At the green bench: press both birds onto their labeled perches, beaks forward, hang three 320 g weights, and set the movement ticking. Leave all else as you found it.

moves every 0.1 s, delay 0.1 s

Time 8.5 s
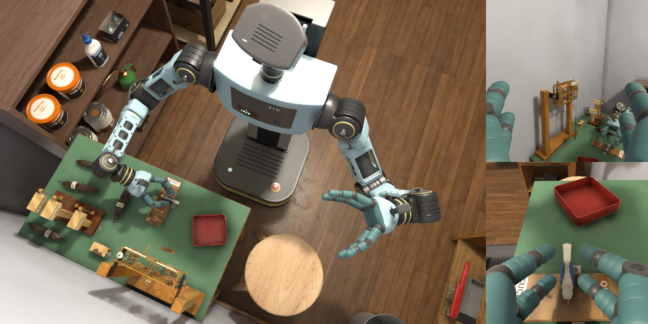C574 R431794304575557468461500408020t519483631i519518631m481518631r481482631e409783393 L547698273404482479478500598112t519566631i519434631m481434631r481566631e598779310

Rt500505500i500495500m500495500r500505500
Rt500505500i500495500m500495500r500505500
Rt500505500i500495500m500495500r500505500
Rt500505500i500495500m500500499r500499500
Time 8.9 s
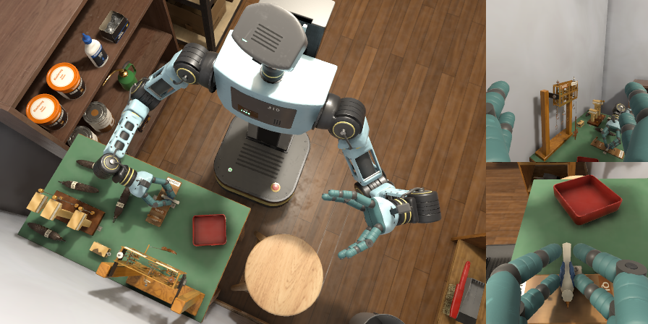C574 R431795304575557468460500408006t519490631i519512631m481514632r481486632e410783394 L547698273404482479478500598112t519566631i519434631m481434631r481566631e598779310

Rt500505500i500495500m500500499r500499500
Rt500506500i500495500
Ri500495500
Rt500501499i500498499m500498500r500503499
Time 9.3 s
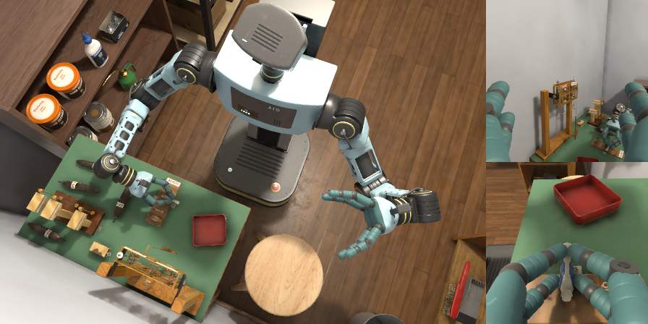C574 R431795304575557468460500408000t519494632i519508631m481515631r481485632e409783394 L547698273404482479478500598112t519566631i519434631m481434631r481566631e598779310

Rt500504497i500493496m500492497r500510496
Rt500502498i500496498m500495499r500507498
Ri500496498r500505498
Rt500502499
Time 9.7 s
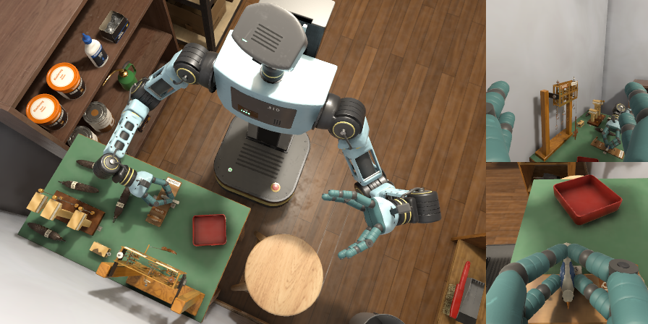C574 R431795304575557468460500408000t519494631i519507631m481514631r481487631e409783394 L547698273404482479478500598112t519566631i519434631m481434631r481566631e598779310

hold
hold
hold
R501499501
hold
